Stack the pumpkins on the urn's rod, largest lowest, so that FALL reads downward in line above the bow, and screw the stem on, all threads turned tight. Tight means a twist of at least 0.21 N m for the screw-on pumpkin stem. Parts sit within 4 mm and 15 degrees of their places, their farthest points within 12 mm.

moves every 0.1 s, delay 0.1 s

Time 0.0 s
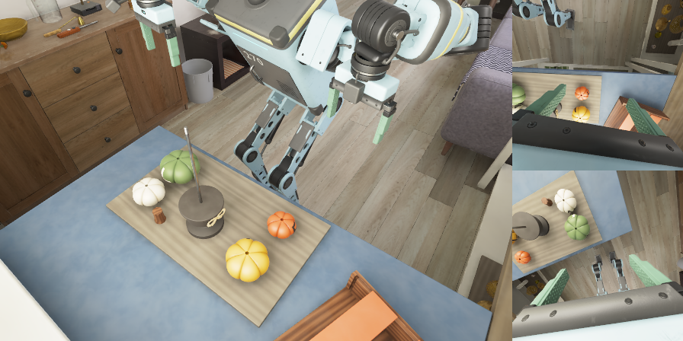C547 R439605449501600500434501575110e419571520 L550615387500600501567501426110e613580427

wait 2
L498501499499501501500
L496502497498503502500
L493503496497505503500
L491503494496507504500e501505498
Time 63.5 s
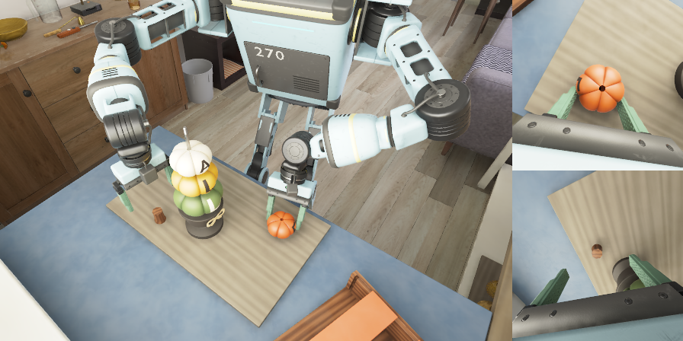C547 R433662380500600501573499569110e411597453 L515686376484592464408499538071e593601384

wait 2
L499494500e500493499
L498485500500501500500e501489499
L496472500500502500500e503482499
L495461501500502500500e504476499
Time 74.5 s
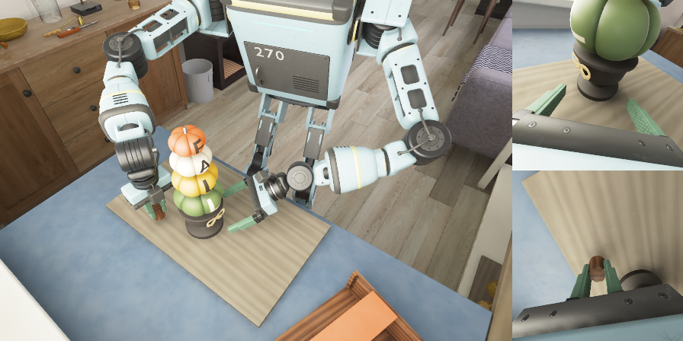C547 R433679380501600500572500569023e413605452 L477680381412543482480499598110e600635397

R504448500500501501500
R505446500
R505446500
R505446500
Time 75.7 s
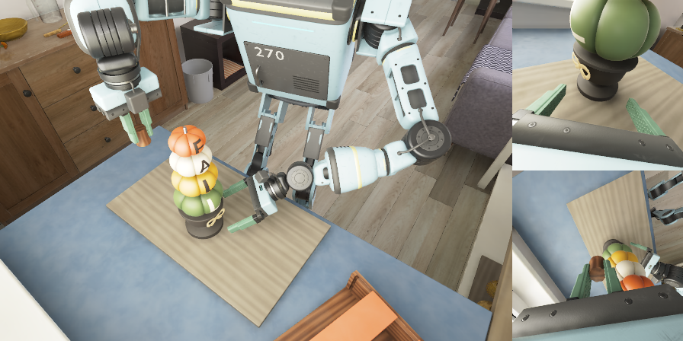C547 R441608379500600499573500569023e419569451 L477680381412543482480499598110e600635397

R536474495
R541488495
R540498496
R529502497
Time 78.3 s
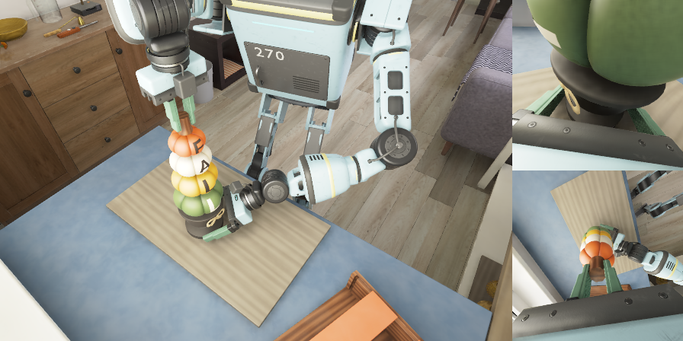C547 R463603376501600500573499569023e431567444 L461685378411542482480498598110e584642400

hold
hold
L500500500500500501460
L500500500500500501460
L500500500500500500460
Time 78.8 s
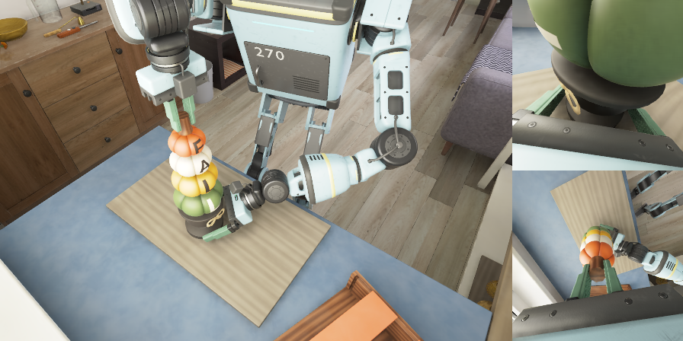C547 R463603376501600500573499569023e431567444 L461685378411542482480498598104e584642400

L500500500500500500490
L500500500500500500490
L500500500500500500490
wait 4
R500501500500522500490
R500501500500544500500e500495502
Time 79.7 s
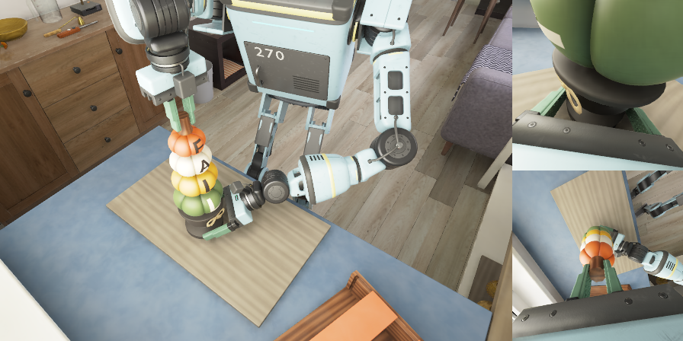C547 R463603376501600500580499560023e431567444 L461685378411541482480498598100e584643400

R500501500500553500500
R500501500500554501500
R500501500500555501500
R500501500500555500500
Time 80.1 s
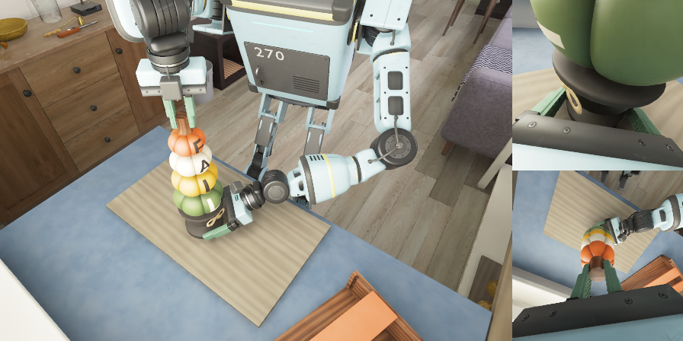C547 R463603376501600500599499485023e431565445 L461685378411542482480498598100e584643400

R500501500500554500500
R500502500500553501500
R500502500500554501500e502493502
R500502500501554500500
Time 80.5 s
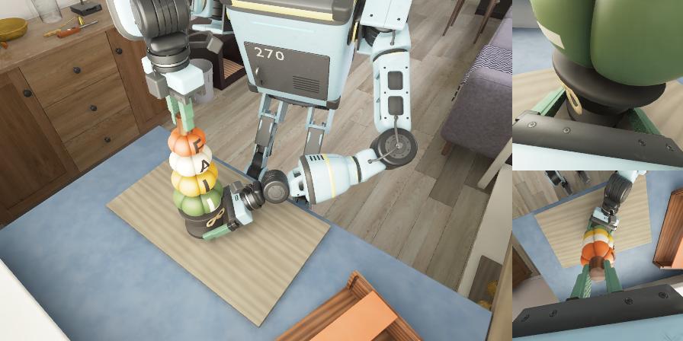C547 R463604376501600500558499419023e431563446 L461685378411542482480498598100e584643400

R500502500501554500500
R500502500501554501500
R501502500501555501500
R501502501501554500500
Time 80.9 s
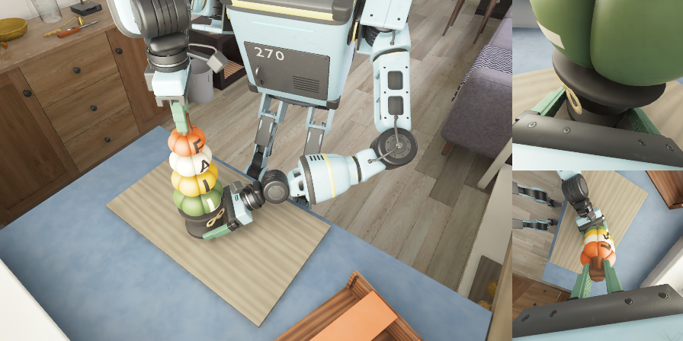C547 R463604376501600500482500402023e432560446 L461685378411542482480498598100e584643400

R500502501501554500500
R500502500501550500500e504492502
R501502500501532500500
R501502500501512500500
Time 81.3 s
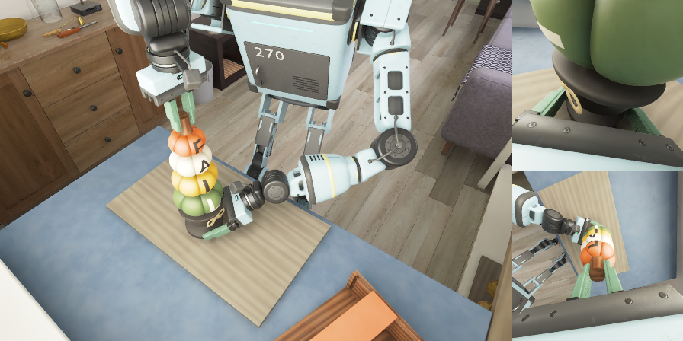C547 R463604376500600500425500434023e433557447 L461685378411542482480498598100e584642400

R501502500501502500500
hold
R501502500501500500518
hold
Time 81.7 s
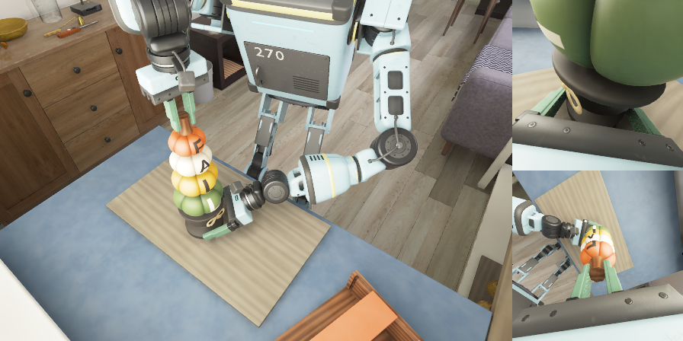C547 R463604376500600500423500436028e433557447 L461685378411542482480498598100e584642400

R500501500
R500499501500499500500
R500499501500495500500
R500500500500477500500
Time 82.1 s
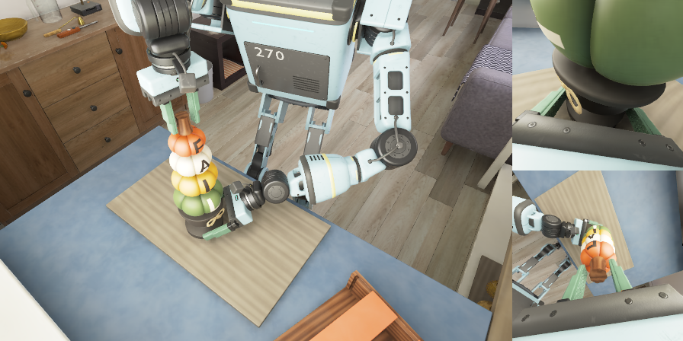C547 R463604377500600500424500435041e433557447 L461685378411542482480498598100e584643400

R500500499500457500500
R499500500500446500500
R499500500500443500500
R500500500500444500500
